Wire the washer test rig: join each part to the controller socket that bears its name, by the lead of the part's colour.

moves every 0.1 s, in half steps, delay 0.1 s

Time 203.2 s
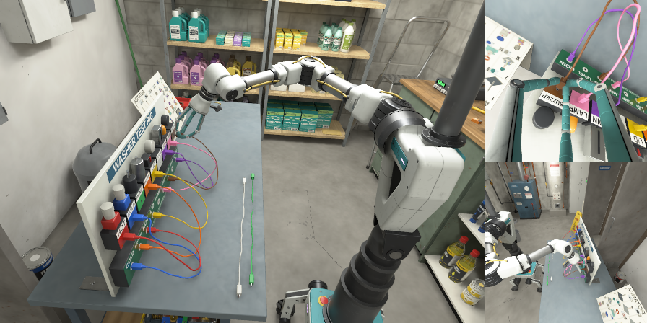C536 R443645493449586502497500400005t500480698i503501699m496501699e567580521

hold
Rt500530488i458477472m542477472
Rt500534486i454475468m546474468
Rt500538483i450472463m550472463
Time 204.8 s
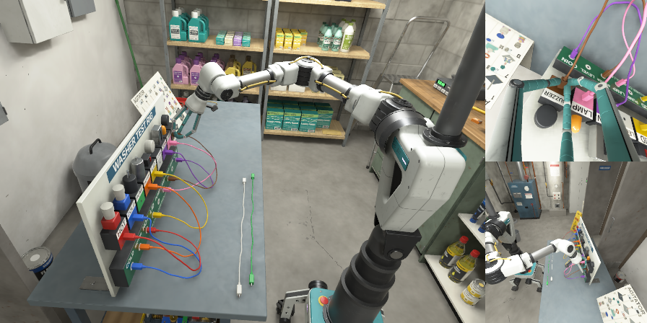C536 R439644493449586502496500400005t500482696i506501700m501503698e564581519

hold
R500498496t500483501i497501498m497499499
hold
Rt500482501
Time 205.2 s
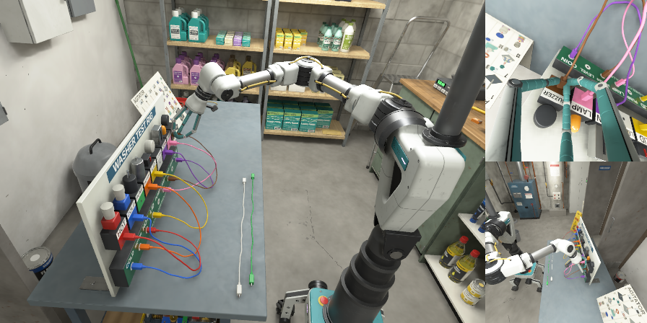C536 R439644493449586502496500400009t500475696i507500699m499501698e564581519

Rt500488500m498500500
Rt500499500i495500499m497499500
Rt500504500m496498500
Rt500506500m495497499
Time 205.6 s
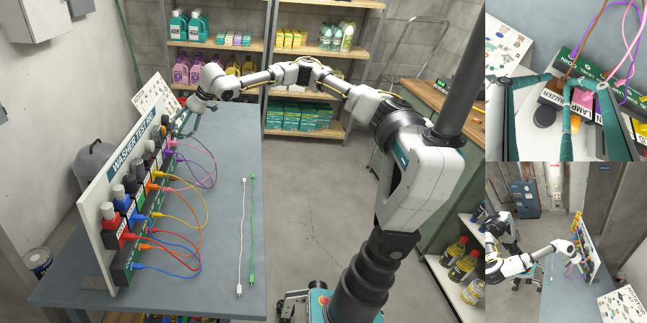C536 R439645493449586502497500400019t500462697i507502699m498503698e565581519

hold
Rm495496500
Rm495496501
Rm495496502
Rm495496503
hold
Rm496496502
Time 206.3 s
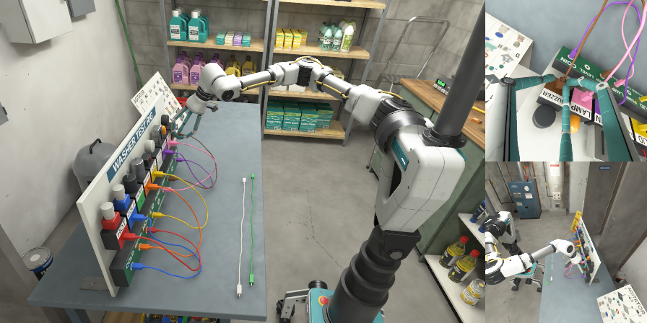C536 R440645493449586502497500400016t500467697i507502699m497501699e565581519

R500494500m497497500
R507482497m498497498
R517468494500502500500m498498496
R536454492500506500500m497499496
R553452491500514500500t500499500m501500497e535482519
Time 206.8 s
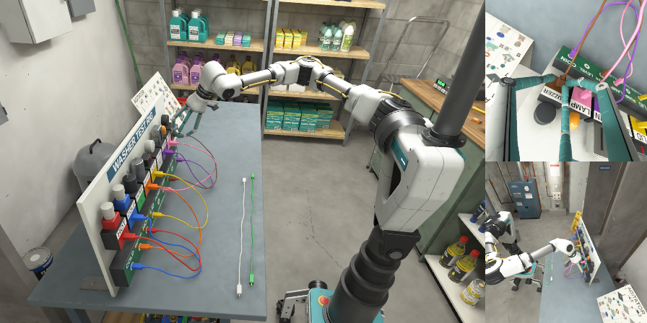C536 R441642493449586502496500400017t500467697i505502699m494500697e565580520

R567472488498526501500t500497501m503502500e539488522
R573494486498536501500t500495502m504502502e536498521
R574516483498544501500e527504516
R571530482500548500500t500497501
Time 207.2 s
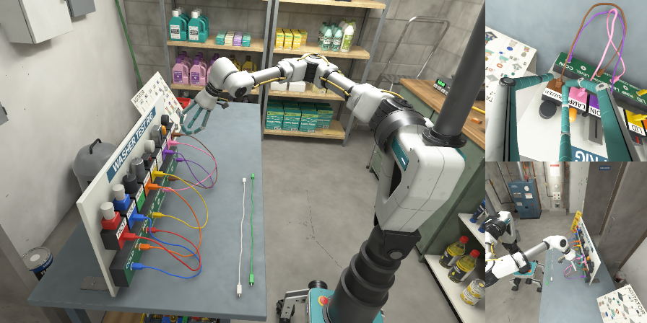C536 R449638492449586507485500401019t500463698i505502699m494501697e571578523

R569536481500550500500
R569540481501550502500
R567540482499550503500
R568542484499550503500
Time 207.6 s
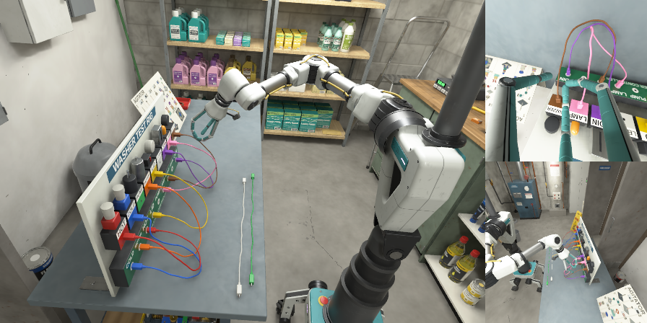C536 R462644490453585522457499410021t500460699i505502699m495502698e573580524

R568542484498550501500
R565544483498550501500
R565544483498550501500
R563542484500550500500e480514490
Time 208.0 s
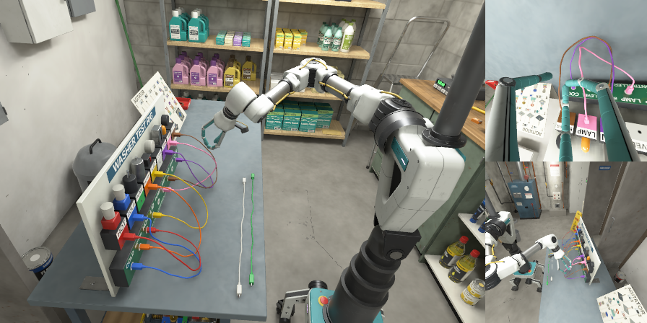C536 R472652489459585533434498425021t500460699i505502699m495502698e572583524

R566542485500550500500e482514491
R564542486500550500500e479514488
R564544486498550501500
R565546488498550501500
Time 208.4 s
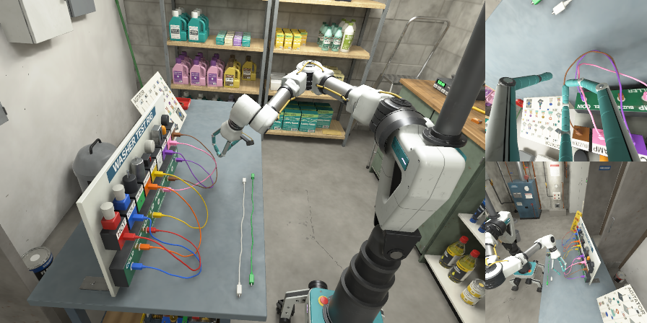C536 R483659487470585542416497446021t500460699i505502699m495502698e569585522

R562544487499550503500
R563544488501550502500
R560546487501550502500
R559548490500550500500
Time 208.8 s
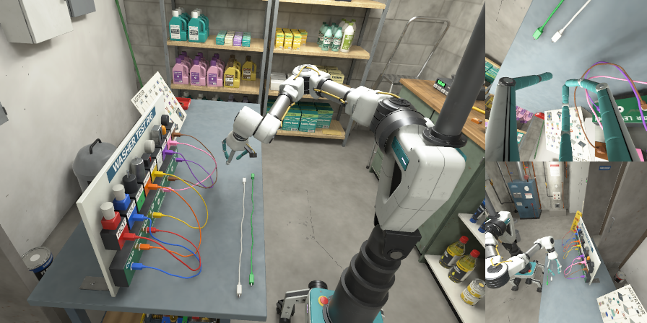C536 R494667486481585549404496471021t500460699i505502699m495502698e566589520

R557552489498550501500e483524488
R553554491498548501500
R545560492500538500500
R535558495500526500500
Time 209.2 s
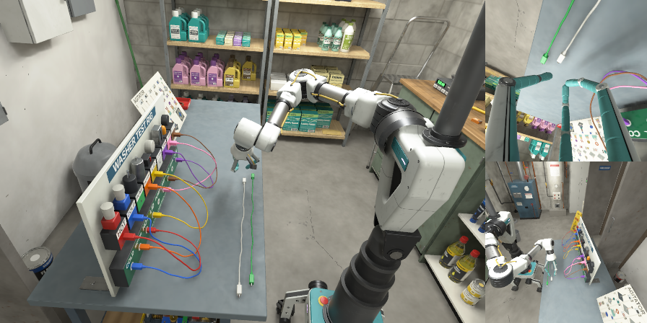C536 R503675485494586551400495497021t500460699i505502699m495502698e563593518

R522542496500514500500
hold
hold
hold
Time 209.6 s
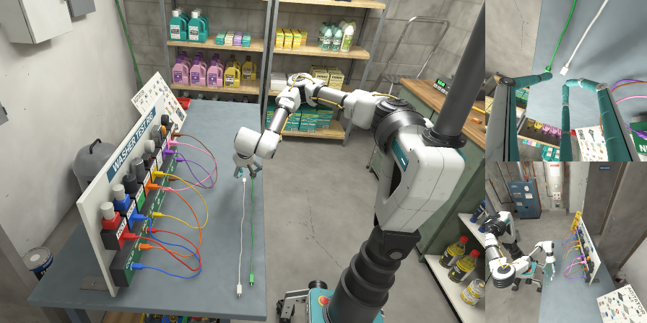C536 R507682485499586552400495506021t500460699i505502699m495502698e562597518

hold
hold
R501512497t500504500i497499500m502500501
R501526497
R503538496500502500500t500504501m503500501
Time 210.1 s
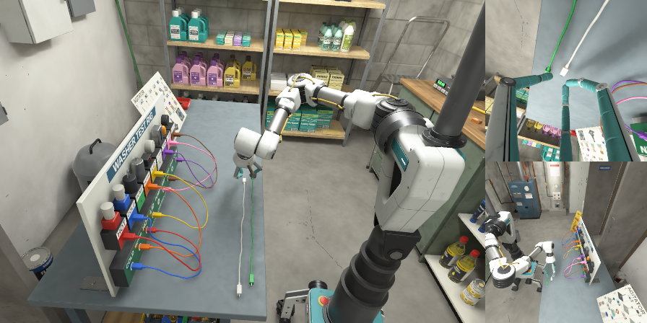C536 R507683485499586551400495506019t500463699i505502699m495502699e562597518

R500542496t500504500i497499500
R501540497t500505500
R501534497t500505500
R501520497t500505500
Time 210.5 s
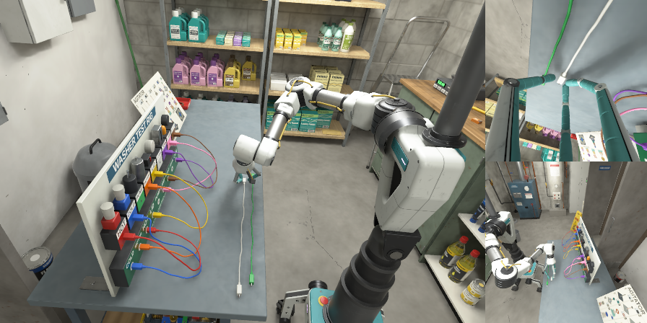C536 R507689484500586551400495507016t500468699i505502700m495502700e561601516

R501510497t500505500
Rt500505500
Rt500505500
Rt500505500
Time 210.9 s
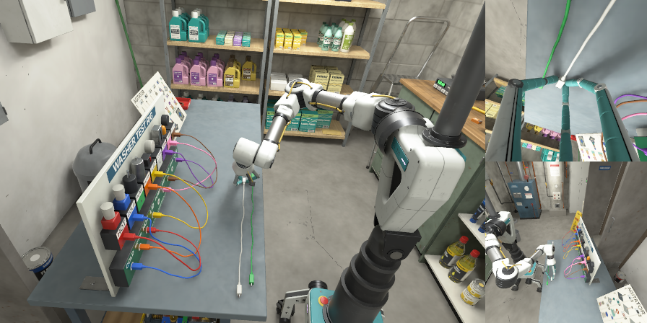C536 R507692484499586551400495507011t500475699i504502700m495502701e561602516

Rt500501500
Rt500509497i486492493m515493493
Rt500519493i474485486m527485486
Rt500523492i469483483m532483483
Rt500517495i475486487m526486487
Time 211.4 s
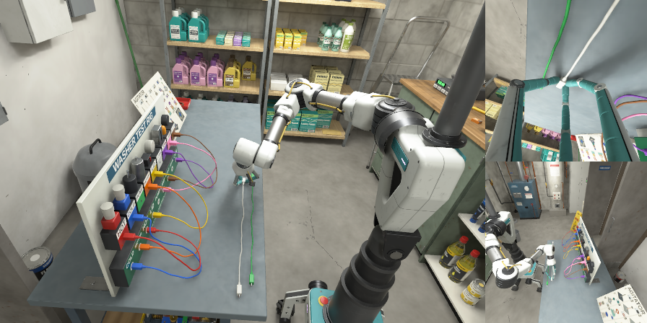C536 R507692484499586551400495507006t500479698i503501699m496501700e561602516

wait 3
R501496497
hold
hold
R501480497t500525491i465481479m535481479
R498460501t500527490i463480477m538479477e505478506
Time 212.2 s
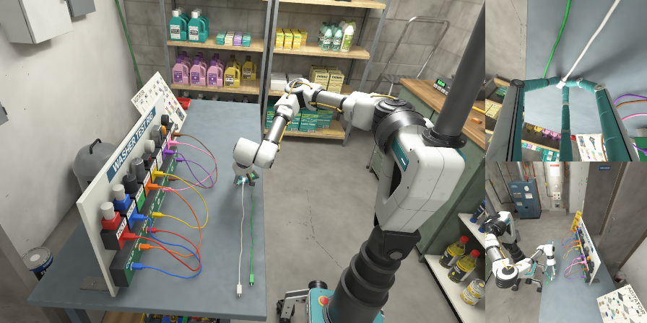C536 R507692484499586551400495507006t500480698i503501699m496501700e561602516

R493428508t500528489i462479476m538479476e510462513
R488402517e514450516
R482380528t500527490e519446518
R476368538e525436521
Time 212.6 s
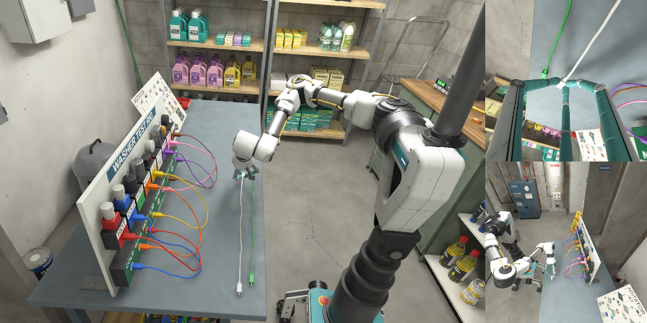C536 R506684486499586551400495507005t500481698i503501699m496501700e562597517

R471360542e523418516
R470358545e519400509
R471362542e520402506
R477372535e518406501
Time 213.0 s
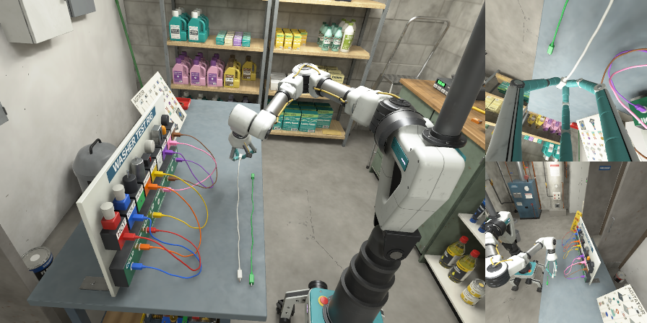C536 R502666491499586551400495507005t500481698i503501699m496501700e565585520

R490394511502496499500e516418497
R503414483502490499500e512424492
R518430450502478499500e511430490
R529440425502466499500e508442490
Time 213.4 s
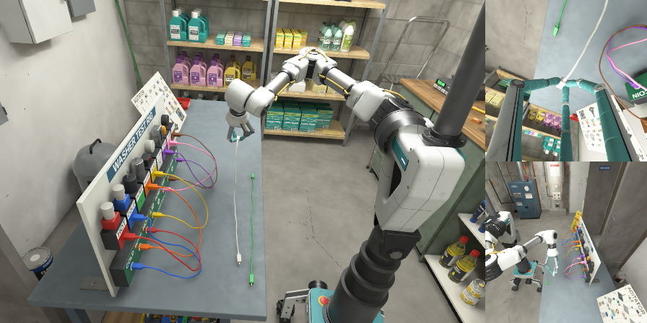C536 R499645496498586551400495505005t500481698i503501699m496501700e568571519

R535444409502456499500
R536444402502450499500
R527448397501448497500
R515454396501448497500t500529489i460477474m541477474
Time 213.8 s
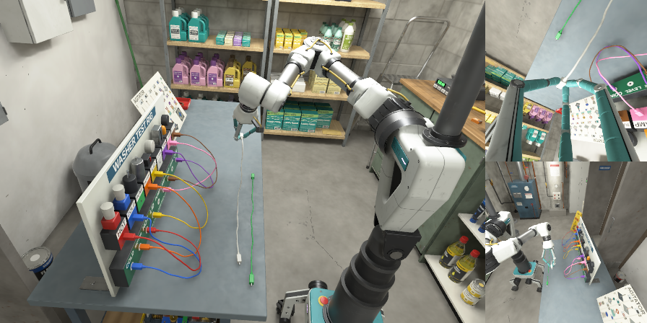C536 R502637485489585551401495487005t500481698i503501699m496501700e568562517

R491480405501448497500t500528489i462478475m540478475e479480479
R467508420501448497500t500529489i460477474m541477474
R444538447501448497500t500527490i463479476m538479476
R432560472501448497500
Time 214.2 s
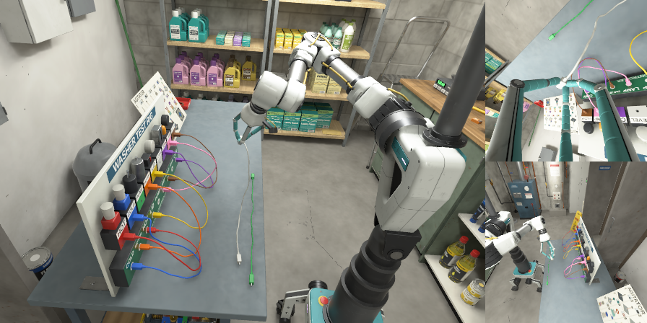C536 R501632468474585546410497456005t500481697i503501699m496501700e565558513

R427574494500448500500
R425580510500446500500t500529489i460477474m541477474e513574533
R426580521500446500500t500533486i456475469m545475469
R424580526502446499500t500536484i452472465m549472464
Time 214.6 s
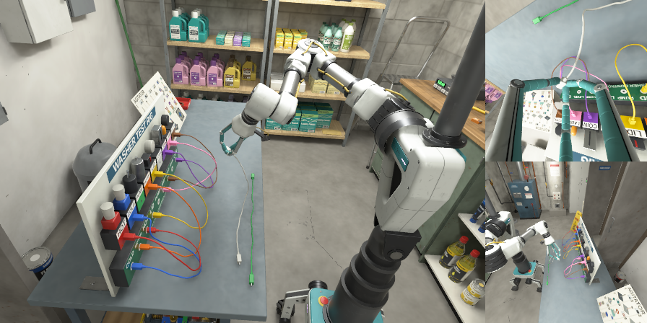C536 R489642464464585537426498432005t500481697i503501699m496501700e563566515

R423578529502446499500t500538483i450471462m551471462
R422576532503446501500
R421572534501446502500
R419572535501446502500e519536518
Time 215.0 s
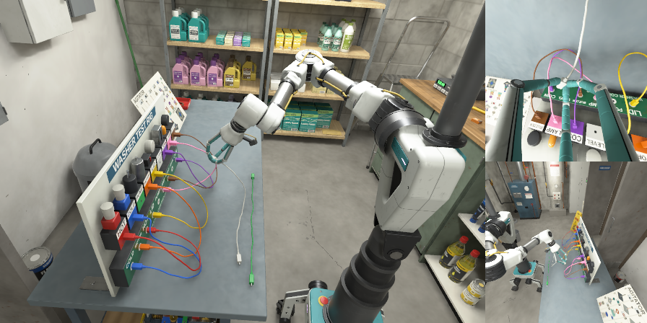C536 R476655468455586526449499414004t500482697i502502699m496502700e565576519

R417568534500446500500
R412564534500446500500
R410558533500448500500
R411550531501452502500
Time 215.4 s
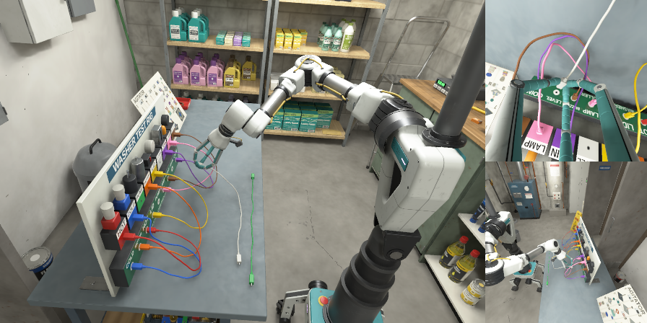C536 R464666473451586514473500404004t500482697i502502699m496502700e567581521

R417538521501464502500
R429526513501478502500
R452514507501488502500t500535485i453473466m548473466e474504481
Rt500527490i461477475m540477475
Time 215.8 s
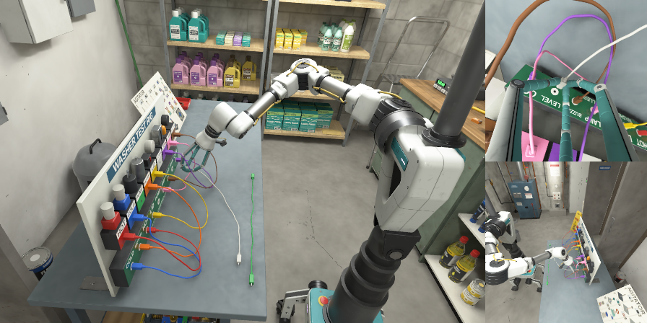C536 R448674477449586501498500400004t500482697i502502699m496502700e562584518

R493500499t500526491i463478477m538478476
hold
Ri463478476
hold
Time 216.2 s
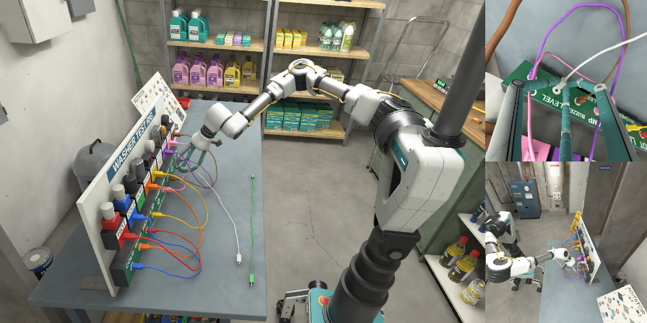C536 R445675477449586500500500400005t500481697i503502699m496502700e560583516

hold
R496498497501498502500
R489498496501496502500
R485498496
R485498496
R486496498
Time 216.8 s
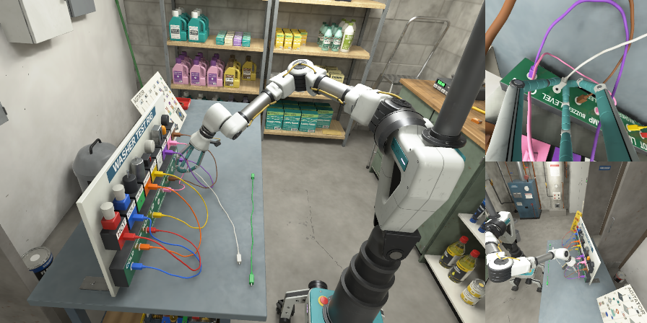C536 R443676477448585499502500400005t500481697i503502699m496502700e560584516

R486496498
hold
hold
Rt500528489i460477474m541477474
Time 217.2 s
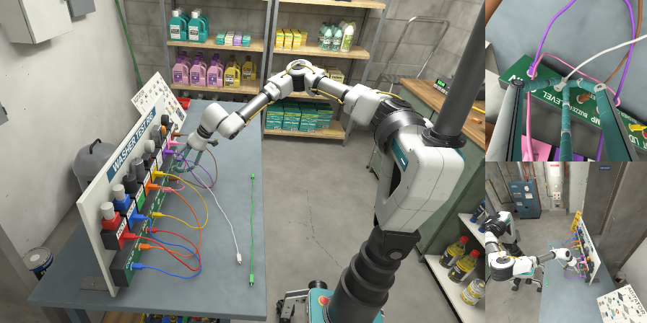C536 R441676477448585499502500400005t500481697i503502699m496502700e558584515

Rt500532486i456474469m545474469
Rt500536484i452472465m549472464
Rt500538483i450471462m551471462
R495498498
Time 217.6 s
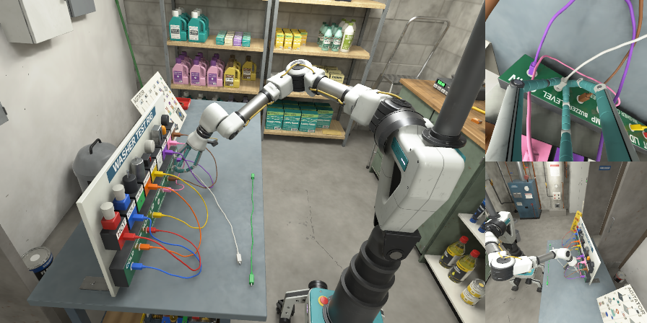C536 R441676477448585499502500400004t500482697i503502699m497502700e558584514

R478498499
R460498499
R460498499
R472498497
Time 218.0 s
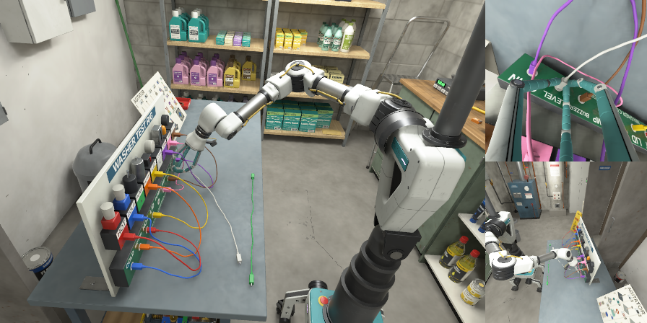C536 R439676477448586499502500400004t500482696i503502699m497502699e556584513

R488498497
R499498498m548470463
R504498498
hold
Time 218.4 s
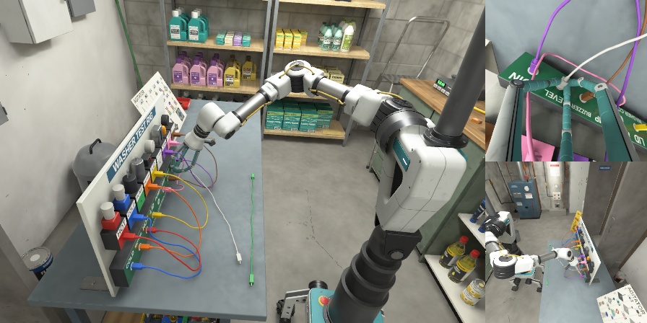C536 R439676477449586499501500400004t500483696i505502700m499503699e556584513

hold
hold
hold
Rt500483501i499499499m499499499
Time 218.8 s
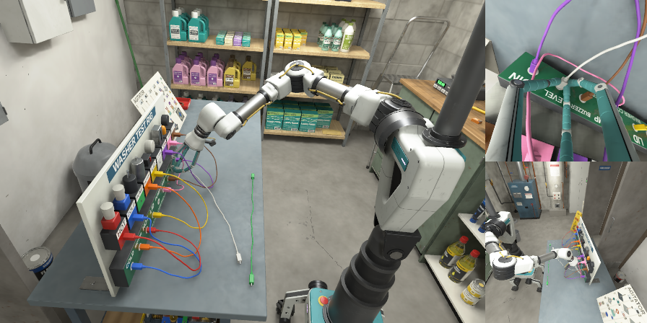C536 R439676477448586499502500400004t500483696i504502700m498503699e556584513

hold
Rt500482500i498500498
Rt500488500m500500498
Rt500498500m500499497
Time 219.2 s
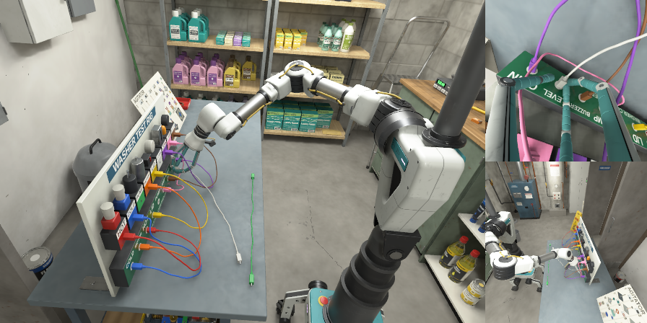C536 R439676476448585499502500400019t500464697i507502699m497503699e556584513

R500496500500500500500t500504501m501498498
R500496500m501496498
Rt500503500m501495499
Rm501495500
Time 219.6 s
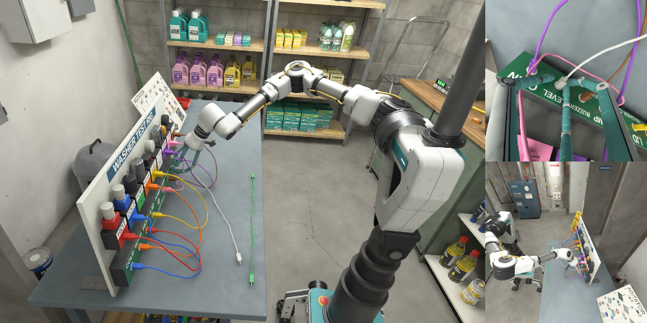C536 R439676476448585499503500400017t500466697i507502699m497502697e556584513

Rm501494501
hold
Rm502494500
Rm502495498
Rm502496497
R503494501m502496495
R511482499m501497495e506488504
R521464497500500500500e516478510
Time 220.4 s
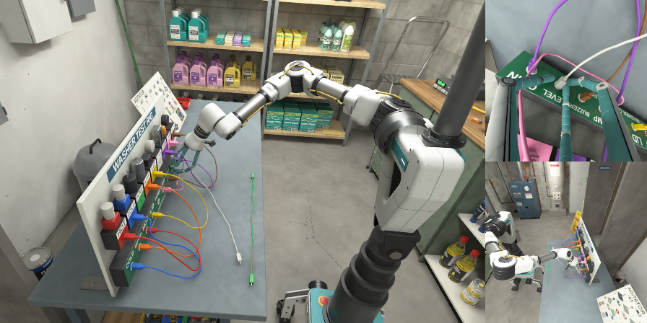C536 R439676476448585499503500400016t500467697i507502699m497501698e556584513

R540440497500494500500m502497498
R559426495500484500500t500499501i496499499m502501502
R576416489499472498500t500496502i497499499m501503503
R588414481499460498500t500495502
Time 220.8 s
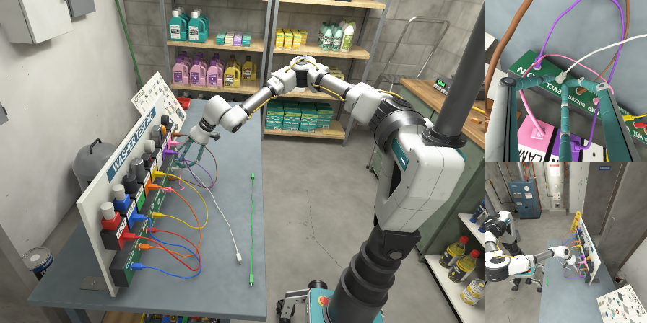C536 R445667476448585496507500400016t500466698i505503699m496499696e561580517

R598420470499452498500t500496501m501502501
R601428457499448498500
R602440444499448498500t500498500e572478531
R601450433499446498500
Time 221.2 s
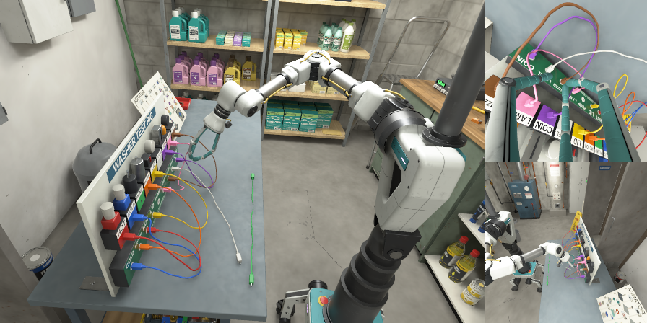C536 R460655471451585483532499405020t500461699i505503699m495501698e574575524

R598466421500446496500
R594478412498446496500
R588492404498448496500
R583504399498448496500e503500501
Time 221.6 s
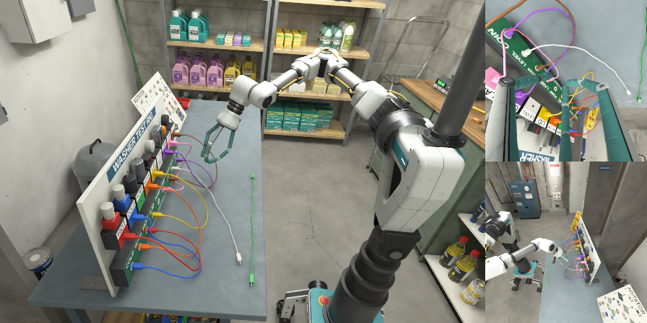C536 R474650460458586471555499416021t500460699i505503699m495501698e582573527

R575514395499448498500e486498493
R568524389499446498500e473498488
R560534388499446498500e459504484
R553540387499446498500e444506475
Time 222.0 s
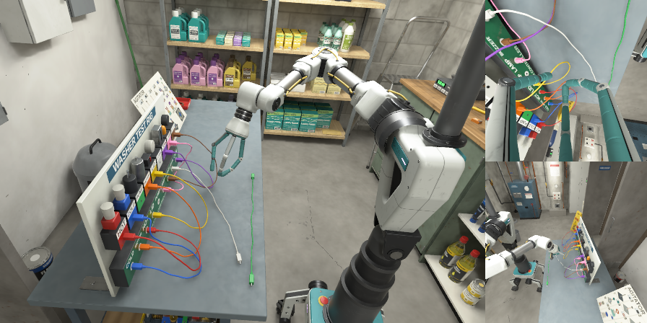C536 R488652441470586459578498438021t500460699i505503699m495501698e581573527

R549544387499448498500e436506470
R546550386498448496500e429512465
R540554387496448497500e419520454
R537558386497448499500e417524450
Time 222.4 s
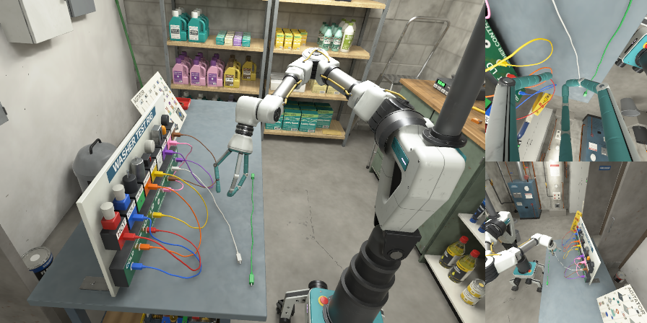C536 R497660423484586452593497463021t500460699i505503699m495501698e571573522

R534562387497448499500e414528443
R534564387499448498500e410534434
R533568390499448498500e408542426
R530570393499450498500e414546425
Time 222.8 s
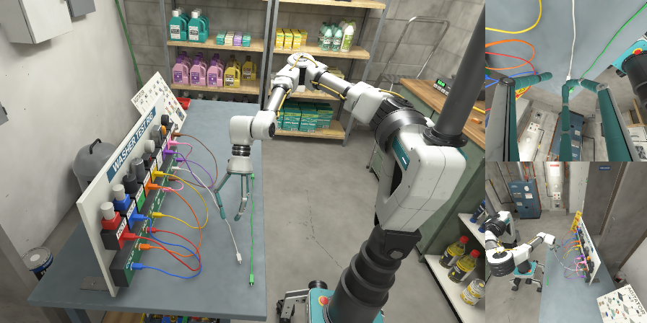C536 R503670405500586449600495491021t500460699i505503699m495501698e557577513

R529564407497462499500e432544435
R526556424498474501500
R521538450
hold
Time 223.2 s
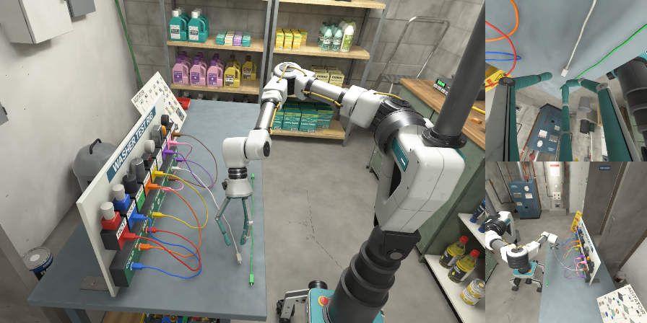C536 R508680391511586449599494512021t500460699i505503699m495501698e544583501

hold
hold
hold
hold
R502512499500498500500t500505500i497498500m503500501
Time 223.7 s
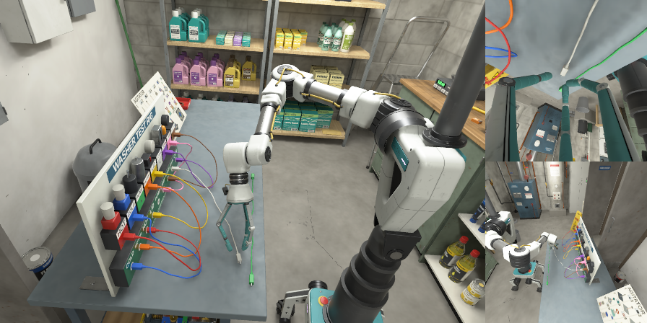C536 R509682389511586449599495514021t500460699i505503699m495501698e542585499

R502526499i497498500
R502540499500496500500t500504501i497498501
R500544500t500504500i497499500
R499540498t500505500e495524494
